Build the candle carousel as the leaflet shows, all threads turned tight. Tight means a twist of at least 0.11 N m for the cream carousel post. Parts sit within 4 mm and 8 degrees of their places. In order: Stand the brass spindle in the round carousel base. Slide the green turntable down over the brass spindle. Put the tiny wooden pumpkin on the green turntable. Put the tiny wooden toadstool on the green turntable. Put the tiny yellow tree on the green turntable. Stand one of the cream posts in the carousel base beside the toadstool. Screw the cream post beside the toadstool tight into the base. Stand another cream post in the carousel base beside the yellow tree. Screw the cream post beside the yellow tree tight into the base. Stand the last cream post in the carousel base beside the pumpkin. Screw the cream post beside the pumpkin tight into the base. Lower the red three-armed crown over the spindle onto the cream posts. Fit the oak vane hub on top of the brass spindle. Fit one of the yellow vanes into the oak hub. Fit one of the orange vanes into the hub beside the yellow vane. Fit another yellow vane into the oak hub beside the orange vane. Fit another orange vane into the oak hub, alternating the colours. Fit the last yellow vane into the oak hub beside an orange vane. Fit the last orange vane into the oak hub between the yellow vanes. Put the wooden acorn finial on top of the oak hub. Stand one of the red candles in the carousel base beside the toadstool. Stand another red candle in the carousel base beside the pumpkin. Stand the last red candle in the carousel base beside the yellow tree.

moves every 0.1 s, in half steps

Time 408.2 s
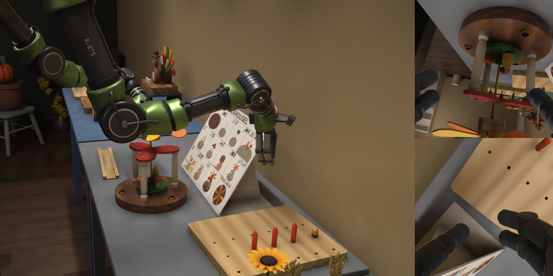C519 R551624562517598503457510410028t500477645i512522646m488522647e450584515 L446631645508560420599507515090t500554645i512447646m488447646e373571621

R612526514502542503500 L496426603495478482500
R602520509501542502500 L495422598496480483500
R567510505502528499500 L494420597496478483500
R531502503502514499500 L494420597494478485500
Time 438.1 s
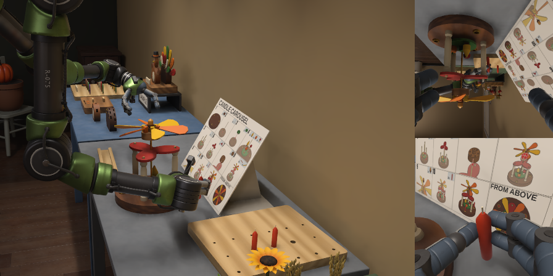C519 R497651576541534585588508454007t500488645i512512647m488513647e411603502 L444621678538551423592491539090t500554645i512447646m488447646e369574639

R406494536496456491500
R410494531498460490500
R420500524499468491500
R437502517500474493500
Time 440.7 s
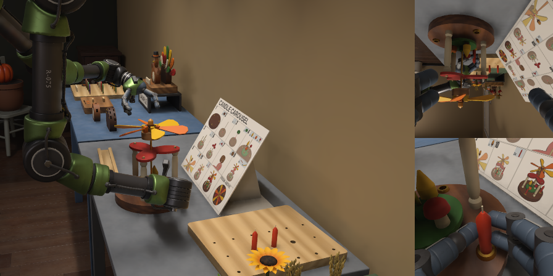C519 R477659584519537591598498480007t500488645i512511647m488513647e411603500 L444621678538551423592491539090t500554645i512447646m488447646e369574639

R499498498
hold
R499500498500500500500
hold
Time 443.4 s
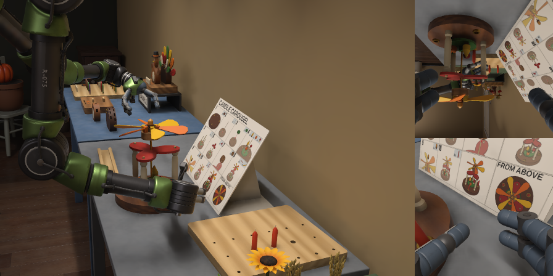C519 R496657570542540581589501454028t500477646i512522647m488522646e409603502 L445621678538551423592491539090t500554645i512447646m488447646e369574639

R590512471497544502500
R585510472497546502500
R578510472498546501500
R574508473498544501500
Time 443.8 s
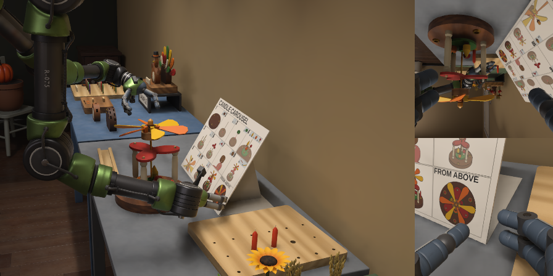C519 R512659565562542566572501431028t500477646i512522647m488522646e411603503 L444621678538551423592491539090t500554645i512447646m488447646e369574639

R568504472499544498500
R564502473499544498500
R557500473499544498500
R552498473499544498500
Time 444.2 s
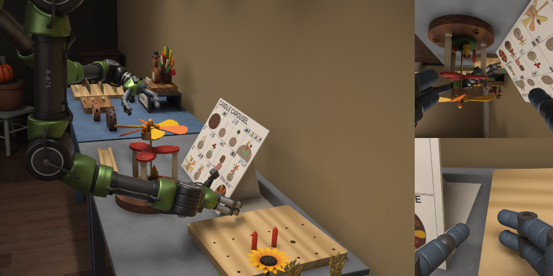C519 R524660559578542547551500414028t500477646i512522647m488522646e412603503 L445621678538551423592491539090t500554645i512447646m488447646e369574639

R545496474500546497500
R539494473499546496500
R537494472499544496500
R533492470499544496500
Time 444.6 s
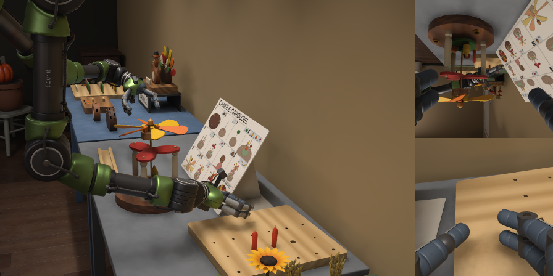C519 R532659554588541523526499403028t500477646i512522647m488522646e411603502 L444621678538551423592491539090t500554645i512447646m488447646e369574639

R528492471501544494500
R523490470501544494500
R520492469499544496500
R519492467499544496500
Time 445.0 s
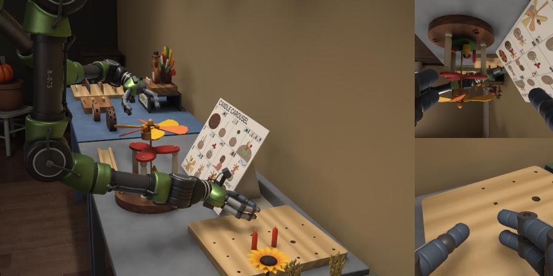C519 R537658548592538498499499400028t500477646i512522647m488522646e411603500 L444621678538551423592491539090t500554645i512447646m488447646e369574639

R517494469499544496500
R514496468500544497500
R513496466500544497500
R512496468500544497500
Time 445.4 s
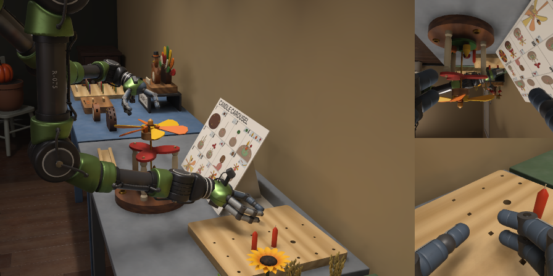C519 R540657542589536473472499404028t500477646i512522647m488522646e414603501 L444621678538551423592491539090t500554645i512447646m488447646e369574639

R510500469500544497500
R508502470500544497500
R508500473499544498500
R506500474500546500500
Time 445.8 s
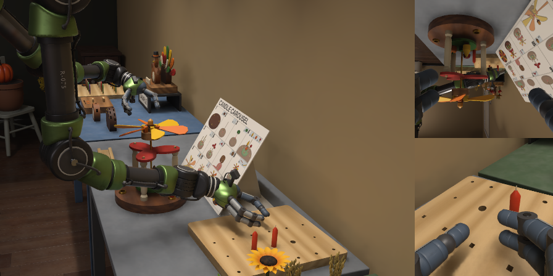C519 R541658536579535450447500415028t500477646i512522647m488522646e421604504 L444621678538551423592491539090t500554645i512447646m488447646e369574639

R506500474500546500500
R506500477500544500500
R507498478500544500500
R510498479499544498500
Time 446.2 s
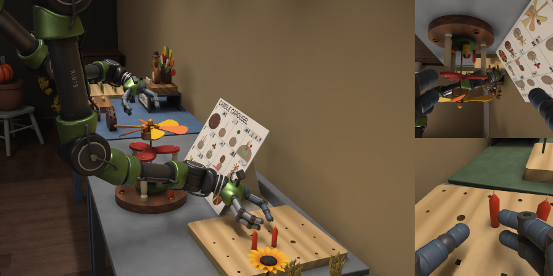C519 R542658532563535430426500433028t500477646i512522647m488522646e429603510 L445621678538551423592491539090t500554645i512447646m488447646e369574639

R514498478499544498500
R512496482500536500500
R506496488
R500498493500508500500
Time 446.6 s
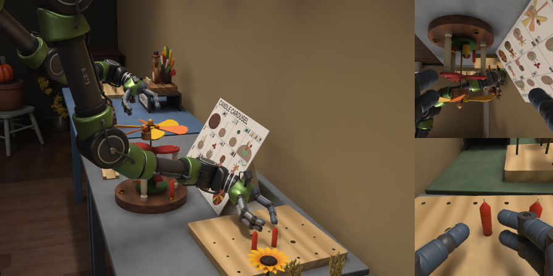C519 R544657529548534419414500449028t500477646i512522647m488522646e439601517 L445621678538551423592491539090t500554645i512447646m488447646e369575638

hold
hold
hold
R508506487
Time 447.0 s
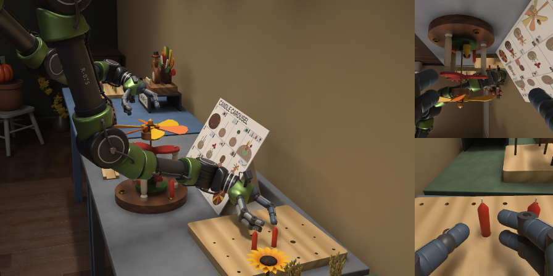C519 R543657529548534419414500449028t500477646i512522647m488522646e439601518 L444621678538551423592491539090t500554645i512447646m488447646e369575638

R516514474
R520518466
R517518469
R515514472
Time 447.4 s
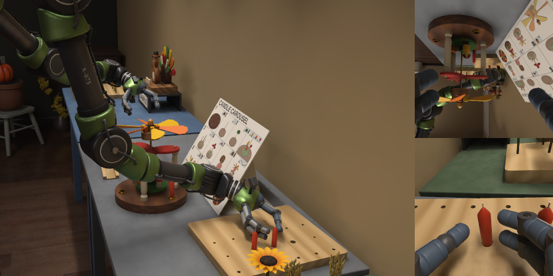C519 R547661523548534419414500449028t500477646i512522647m488522646e441601517 L445621678538551423592491539090t500554645i512447646m488447646e369575638

R511512478
hold
R500502493
hold
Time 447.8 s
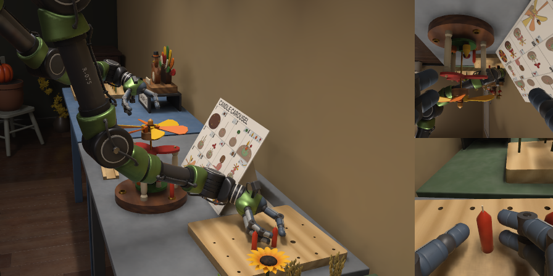C519 R548662521548534419414500449028t500477646i512522647m488522646e442601517 L445621678538551423592491539090t500554645i512447646m488447646e369575638

Rt500505500i500495500m500496500
Ri500494500
Rt500505500m500495500
Rt500506500i500494500m500495500
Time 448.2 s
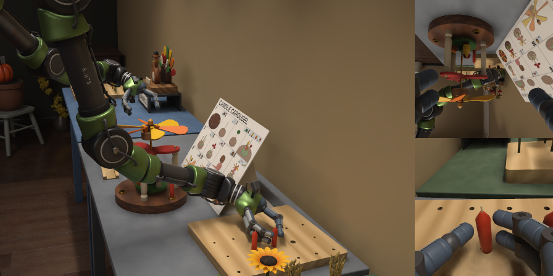C519 R548662521548534419414500449019t500482646i512517647m488518646e442601517 L445621678538551423592491539090t500554645i512447646m488447646e369575638

Rt500505500i500494500m500495500
Rt500506500i500494500m500495500
Rt500506500i500494500m500495500
Rt500501499i500499499m500495500
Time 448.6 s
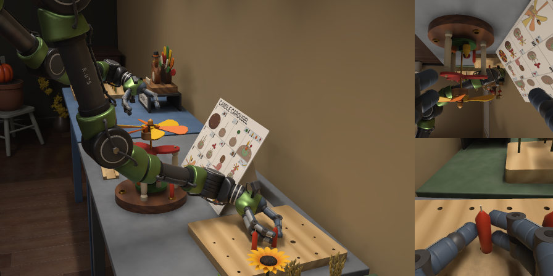C519 R548662521548534419414500449010t500486646i512513648m488514647e442601517 L445621678538551423592491539090t500554645i512447646m488447646e369575638

Rt500504498i500496498m500498499
Rt500509496i500492497m500495498
Rt500514494i500489496m500492496
Rm500491496
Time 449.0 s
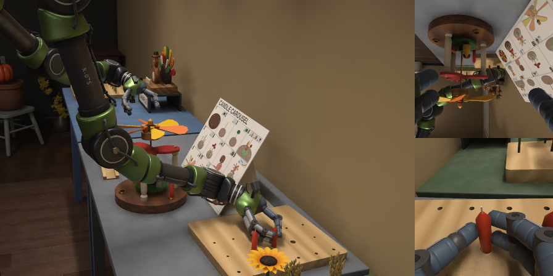C519 R548662521548534419414500449008t500487645i512512647m488513647e442601517 L445621678538551423592491539090t500554645i512447646m488447646e369575638

Ri500489495m500490496
hold
hold
hold
R499488498
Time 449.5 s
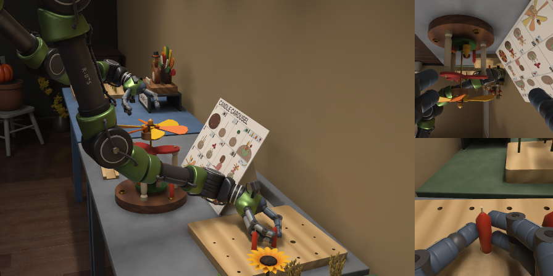C519 R548662521548534419414500449008t500488645i512512647m488513646e442601517 L445621678538551423592491539090t500554645i512447646m488447646e369575638

R499478498
R499470498
R499466498
R499464498
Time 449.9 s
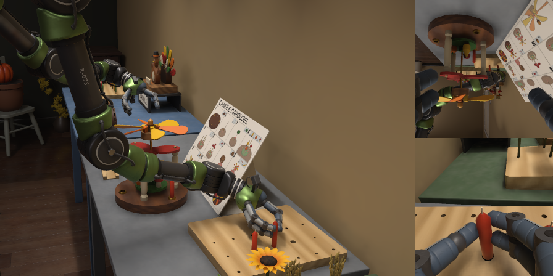C519 R548657521548534419414500449007t500488645i512511646m488513646e439601516 L445621678538551423592491539090t500554645i512447646m488447646e369575638

R498460497497498500500
R493448493492496496500
R483436490487492492500
R455430495479486488500
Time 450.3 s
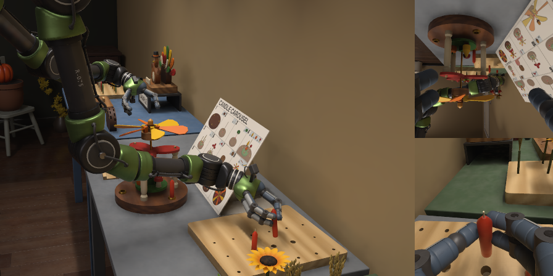C519 R546647520552529419416500446007t500488645i512511646m488513646e435603513 L445621678538551423592491539090t500554645i512447646m488447646e369575638

R426434503474482487500
R399454517474480487500
R384478530479480490500
R379502536485482493500
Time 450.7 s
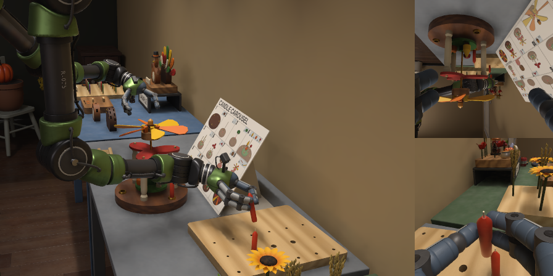C519 R529640524563514424423497436007t500488645i512511646m488513646e420604503 L444621678538551423592491539090t500554645i512447646m488447646e369575638

R378518539489484495500
R380528535493484497500
R378534531497486500500
R379538526501488502500i500491497m500489496
